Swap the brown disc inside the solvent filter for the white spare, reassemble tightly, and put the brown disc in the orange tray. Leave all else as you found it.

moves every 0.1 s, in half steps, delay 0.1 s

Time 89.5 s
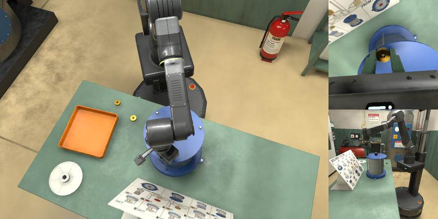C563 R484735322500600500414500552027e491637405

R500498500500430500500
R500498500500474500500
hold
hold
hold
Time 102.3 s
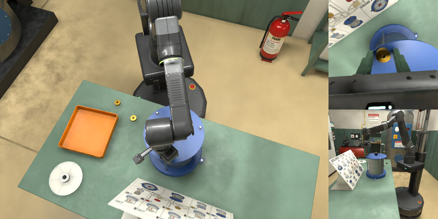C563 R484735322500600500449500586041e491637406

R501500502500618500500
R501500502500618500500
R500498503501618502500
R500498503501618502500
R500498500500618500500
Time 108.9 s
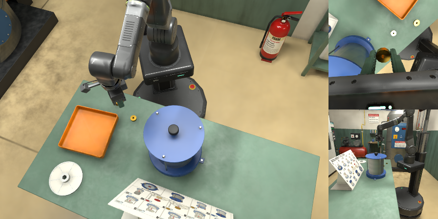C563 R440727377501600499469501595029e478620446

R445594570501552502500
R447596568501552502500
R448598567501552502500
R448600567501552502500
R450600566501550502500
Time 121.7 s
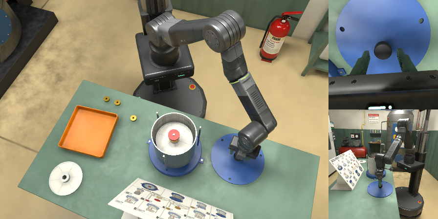C563 R562777335500600500588500453057e534657400

R491378504500524500500
R477380510500526500500
R456390521500526500496
R433402531500526500494
R415416540502526499500
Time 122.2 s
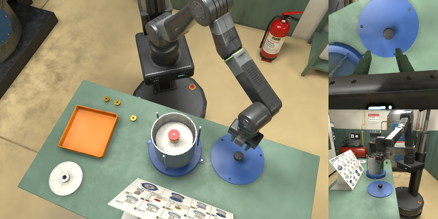C563 R553746339500600499575499434048e521640413

R406428544502526499500
R404432546501526502500
R401434545501524502496
R401434545501524502500
R401434545501526502497
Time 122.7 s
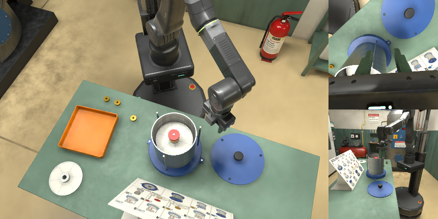C563 R527728351501600500557500418044e503626430

R401434545500524500500
R401434545500524500500
R402434547501526502500
R406458544501530502494
R410502541501534502500
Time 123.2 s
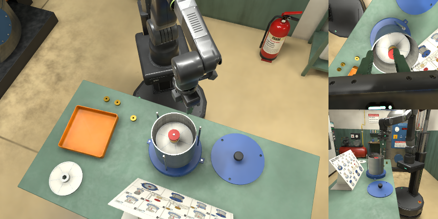C563 R501712363501600500535499406035e489620449

R435554530501536502500
R468596514501532502500
R492614503500524503497
R500610500500516503500
R500592500500508500500
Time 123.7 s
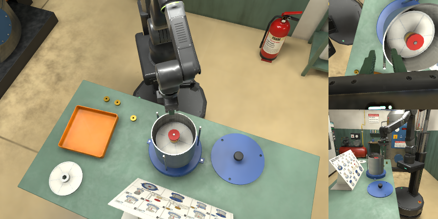C563 R492735367500600500509500400032e490621441

R498574501
R500556503
R500540503
R501524502498500501468
hold
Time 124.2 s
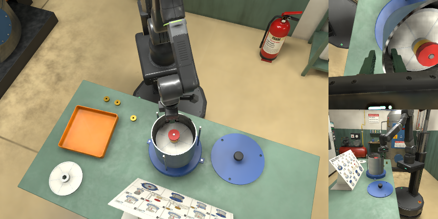C563 R492750367500600500508500400032e492624431

hold
R498498501
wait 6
R501500502
hold
hold
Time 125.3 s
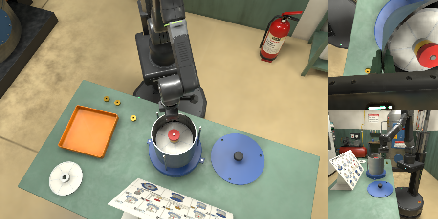C563 R492750367500600500508500400004e493624431

R501480502
R501454502
R500422503
R499400498
R499386498
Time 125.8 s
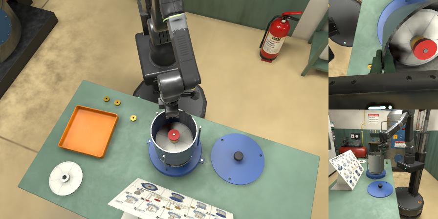C563 R492736367499600503508503400004e490622440

R500386497
R500390497
R500392497
R500392500
R500398500
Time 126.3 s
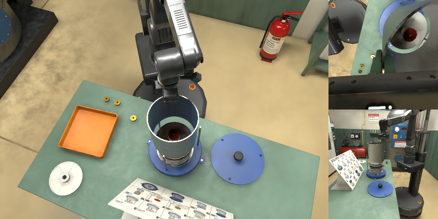C563 R492708367499600503508503400004e487619453

R500418500
R499444498
R499468498
hold
hold
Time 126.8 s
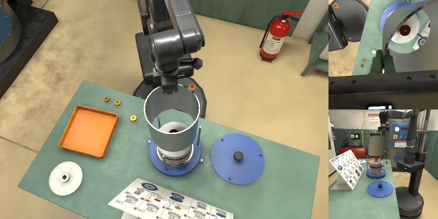C563 R492696367499600502508502400004e486619456

hold
R507470500
R519444498
R554436492
R592446485
R619460482
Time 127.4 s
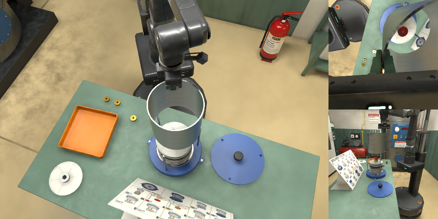C563 R500686366499600502508502400004e488619455

R627474481
R622504482
R617534482
R603562484
R593582487
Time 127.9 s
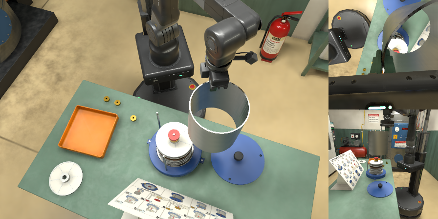C563 R533688361499600502508502400004e499621444

R583592490
R580596489
R573600490
R566604490
R545612493
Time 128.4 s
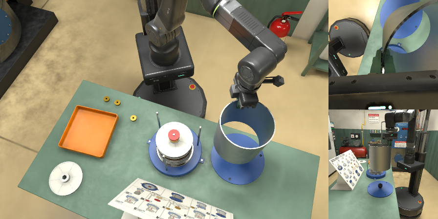C563 R555716358499600502509502400004e513628432

R525618496
R507616500
R498608501
R496586501
R496562501
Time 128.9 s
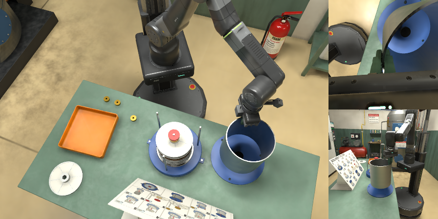C563 R561747357500600502508502400004e524636421

R496540501
R496524501
R497508500
hold
R496498501
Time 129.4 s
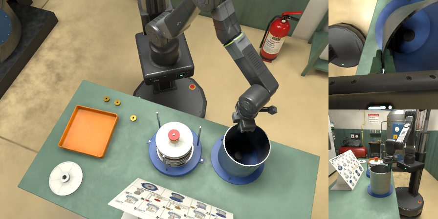C563 R560756357500600500508500400004e526638419

hold
R497502500500500500528
R498502501
hold
hold
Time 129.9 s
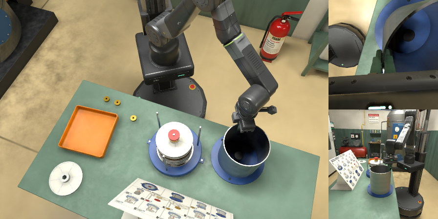C563 R560757357500600500508500400021e526639419

hold
hold
R497494502
R497476502
R498454501
R498432501499502498500
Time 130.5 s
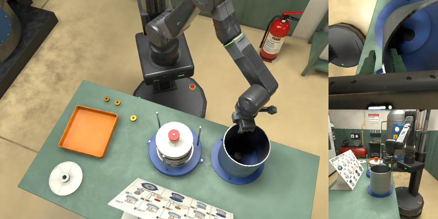C563 R560754357500600500508500400032e524637421

R496416501500508500506
R483406501500526500500
R464408495500542500510
R427438490500548500500
R396474486500548500505
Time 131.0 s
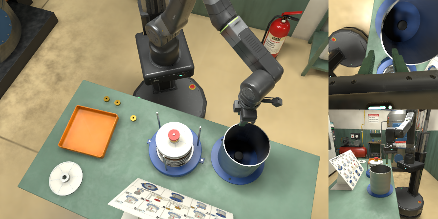C563 R555731356500600499486499401042e514629429

R382492484500546500500
R381494482500544500504
R381494482500544500500
R383494481501544502504
R383494481501544502500
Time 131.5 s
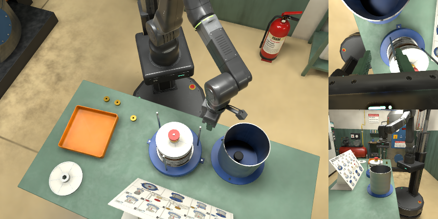C563 R524729351501600500445500416055e501626429

R383494481498546501506
R387504483498548501500
R399520486500548503500
R438546492501540502500
R479560499500530500500
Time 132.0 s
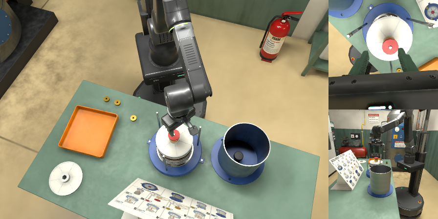C563 R495732346500600500415500447061e493627425

R498554501498516501500
R500540503500504503503
R501532502
R501526502500500500469
R500514503
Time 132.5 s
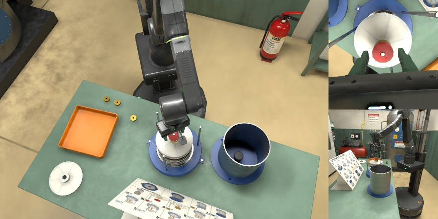C563 R494744345500600501410500456064e494630419

R500504503
hold
hold
hold
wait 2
R498498501498450501500
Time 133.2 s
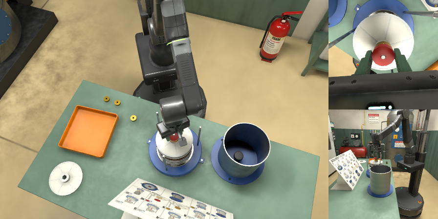C563 R494746345500600501410500456045e494630418

R498498501497400500500
R498498501499382498500
R498498501500382500500
R498498501500382500500
R498498501500380500500
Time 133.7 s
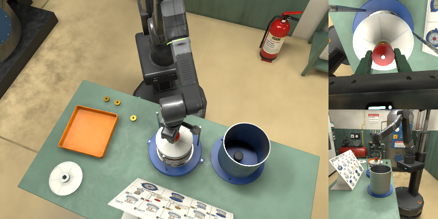C563 R494745345500600500480500402045e494630418

R498498501500380500500
R498498501500382500500
R498498501500382500500
R498498501500380500500
R498498501500380500500
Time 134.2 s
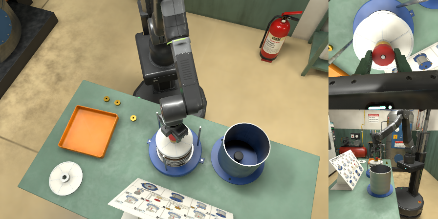C563 R494745345500600500579500439045e494630419

R498498501500382500500
R498498501500382500500
R498498501500380500500
R498498501502380499500
R498498501502382499500
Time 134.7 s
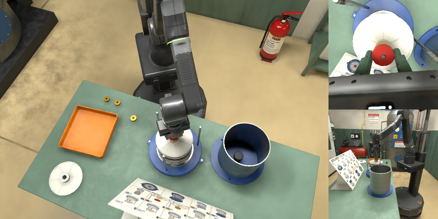C563 R494745345500600500589500545045e494630419

R498498501500382500500
R498498501500380500500
R498498501500380500500
R498498501500382500500
R498498501500382500500
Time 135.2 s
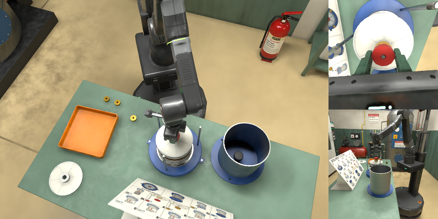C563 R494745345500600500498500600045e494630419

R498498501500382500500
R498498501500380500500
R498498501500380500500
R498498501500382500500
R498498501500390500514
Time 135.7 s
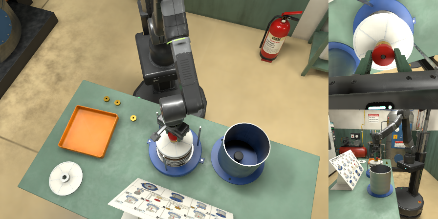C563 R494745345500600500409500542045e494630419

R498498501501430502512
R498498501501474502500
hold
hold
hold
